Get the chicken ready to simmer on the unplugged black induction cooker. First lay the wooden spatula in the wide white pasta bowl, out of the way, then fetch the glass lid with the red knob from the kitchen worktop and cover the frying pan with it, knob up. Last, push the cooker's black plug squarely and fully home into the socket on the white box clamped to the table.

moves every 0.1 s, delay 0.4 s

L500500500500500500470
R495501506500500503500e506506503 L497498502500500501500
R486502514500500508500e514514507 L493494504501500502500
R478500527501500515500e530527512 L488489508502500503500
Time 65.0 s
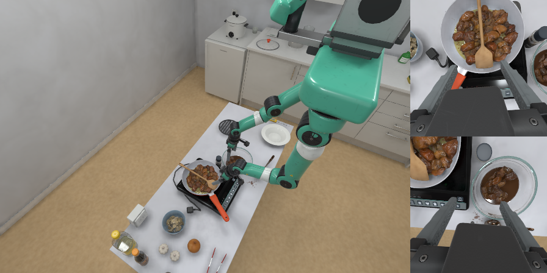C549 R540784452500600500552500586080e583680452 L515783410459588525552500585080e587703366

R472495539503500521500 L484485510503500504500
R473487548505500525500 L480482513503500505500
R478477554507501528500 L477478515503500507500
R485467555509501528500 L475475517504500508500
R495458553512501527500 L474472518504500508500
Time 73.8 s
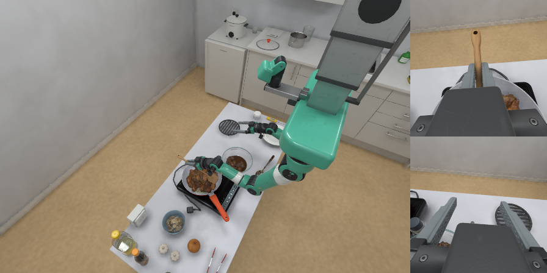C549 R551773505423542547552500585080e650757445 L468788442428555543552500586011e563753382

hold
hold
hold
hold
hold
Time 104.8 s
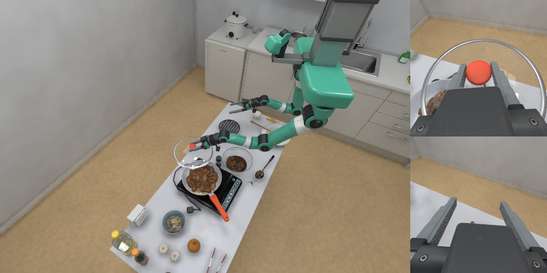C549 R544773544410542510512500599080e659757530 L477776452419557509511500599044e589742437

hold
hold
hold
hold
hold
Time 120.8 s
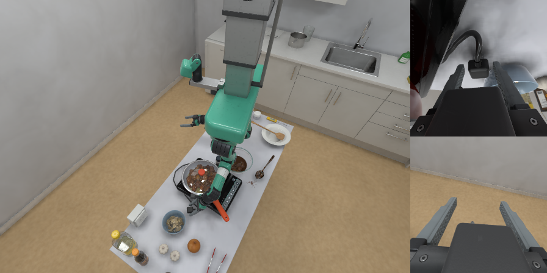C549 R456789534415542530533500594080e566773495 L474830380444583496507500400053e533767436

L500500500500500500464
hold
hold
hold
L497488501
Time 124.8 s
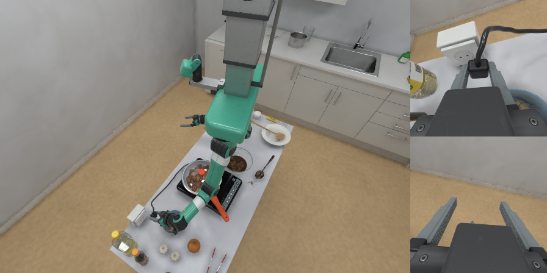C549 R456789534414542530533500594080e566773495 L420813364430560539555509583035e501769383

hold
L500500499
hold
hold
hold
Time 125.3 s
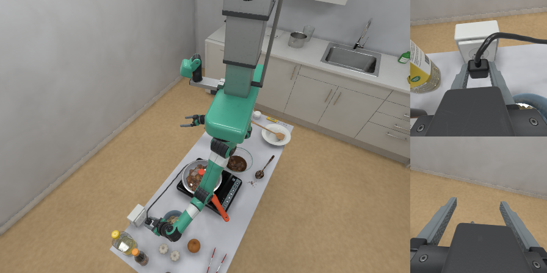C549 R456789534415542530533500594080e566773495 L415813357431559542552500585035e496765376

L496508502
L492516505
L489521507501499499500
L489521507
L490517506
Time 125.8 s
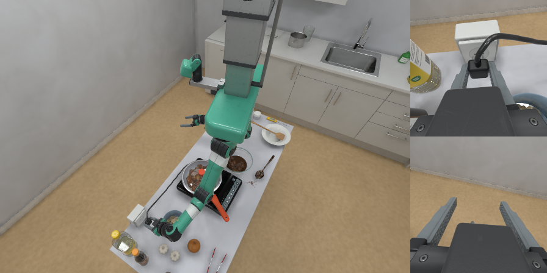C549 R456789534415542530533500594080e566773495 L415814357431559542552500585035e496764376

L491513506
L493506503
hold
L499500500
hold
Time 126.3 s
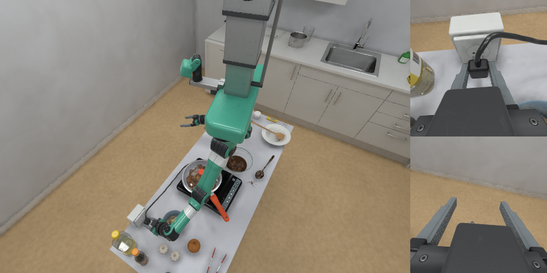C549 R456789534415542530533500594080e566773495 L411822360431559542552499586035e491762374

hold
L499500500
L497500501
L495500503
L494500503
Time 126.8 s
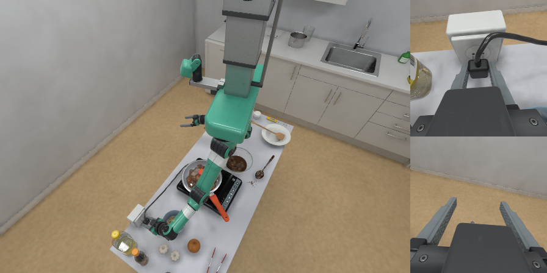C549 R456789534415542530533500594080e566773495 L410823361431559542551499586035e491762374

L494500503
L493500503
L492500505
L490501506
L489501507
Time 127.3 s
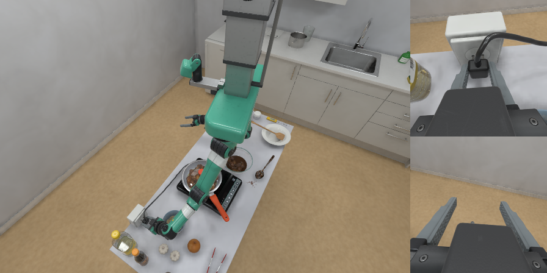C549 R457789533415542530533500594080e566773495 L409823362431559542551499586035e490761374

L492501505
L493501505
L491502506
L490502507
L489502507
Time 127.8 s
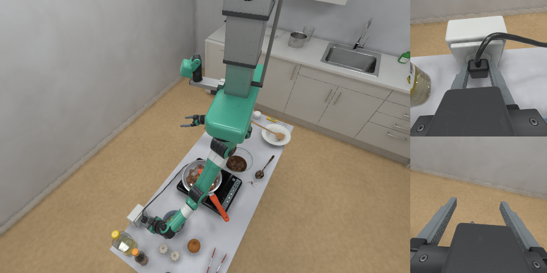C549 R457789533415542530533500594080e566773495 L406823363431559542551499586035e489761375

L487502508
L486502509
L485502509
hold
L497500502
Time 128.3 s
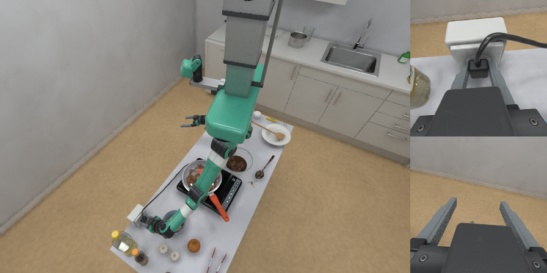C549 R457790533415543530533500594080e566773495 L406823364431559542551499586035e488760375

hold
hold
hold
hold
hold
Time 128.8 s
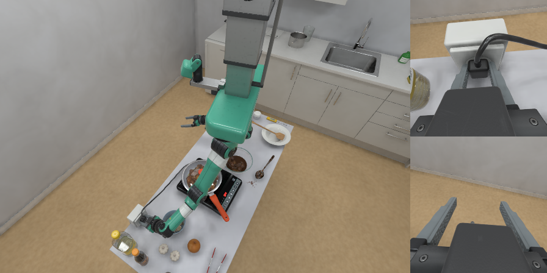C549 R457789533415542530533500594080e566773495 L405823364431559542551499586035e487761375

L498501502
L500501501
hold
hold
hold
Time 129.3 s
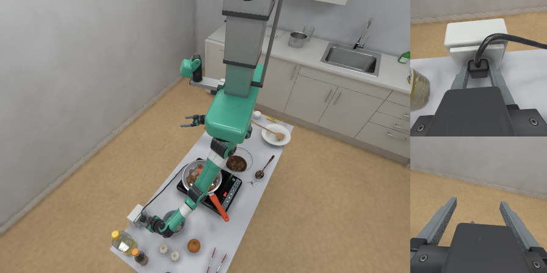C549 R457789533415542530533500594080e566773495 L405823364431559542551499586035e487761375

L500501501500500500523
hold
hold
hold
hold
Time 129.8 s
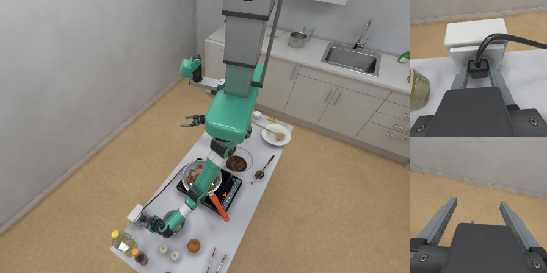C549 R456789533415542530533500594080e566773495 L405823364431559542551499586035e488761375

hold
hold
hold
L502499499
L508493495
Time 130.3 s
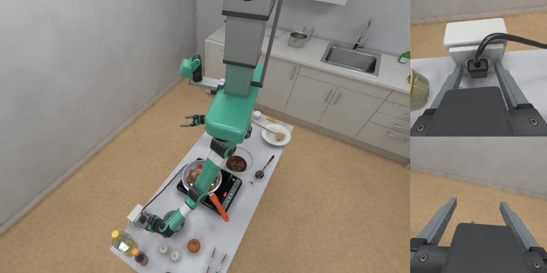C549 R456789533415542530533500594080e566773495 L405823364431559542551499586058e488761375

L516486490
L522477486
L525471485
L526461484
L526455485
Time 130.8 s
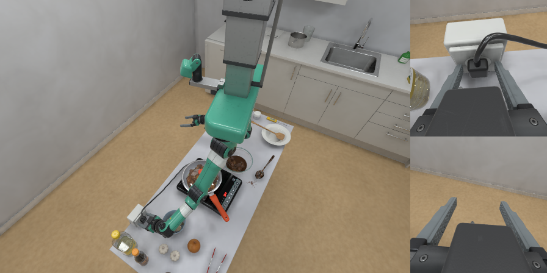C549 R456789534415542530533500594080e566773495 L406822363431559542551499586058e490762376

L522458487
L517467491
L509480495
L504490498
hold
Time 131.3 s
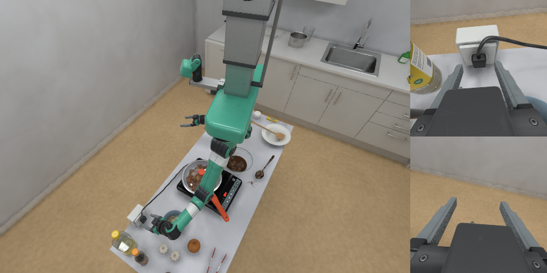C549 R456789533415542530533500594080e566773495 L417807357431559541551500586058e498766377

hold
hold
hold
hold
hold
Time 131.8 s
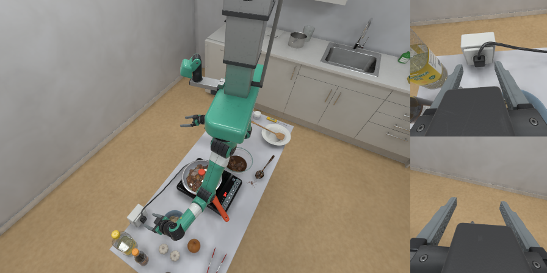C549 R456789534415542530533500594080e566773495 L421800355431559542551499586058e499766377

hold
hold
hold
hold
hold
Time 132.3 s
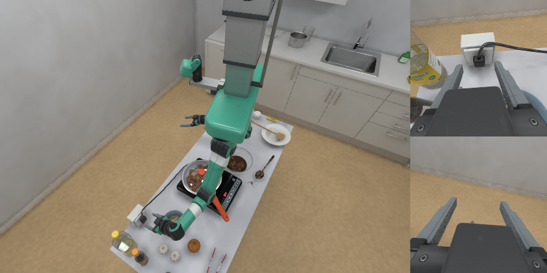C549 R456789534415542530533500594080e566773495 L421800355431559542551499586058e499766377

hold
hold
hold
hold
hold
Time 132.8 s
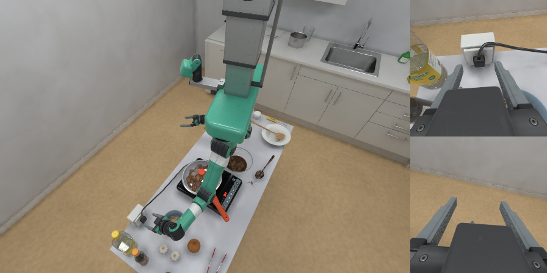C549 R456789533415542530533500594080e566773495 L421800355431559542551499586058e499766377

hold
hold
hold
hold
hold
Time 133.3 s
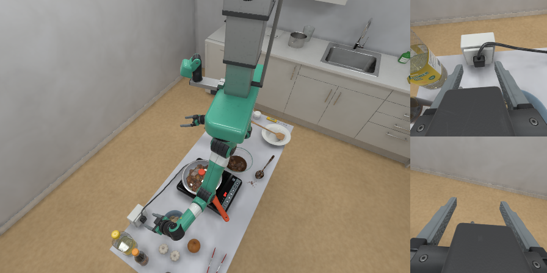C549 R456789533415542530533500594080e566773495 L421800355431559542551499586058e499766377

done
